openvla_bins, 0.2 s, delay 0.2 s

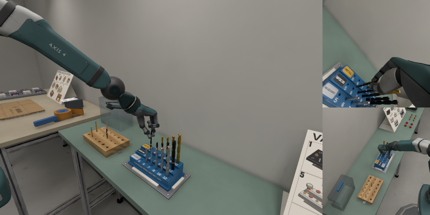R -39 106 616, 20 96 18, 73 -28 62, 0, tips 15 38 124, 16 54 126, 7 45 66. Base. Camera 460, 2 -94 -33

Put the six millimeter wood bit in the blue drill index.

128 128 128 128 128 128 0 128 128 128 128 128 128 128 128 128 128 128 128
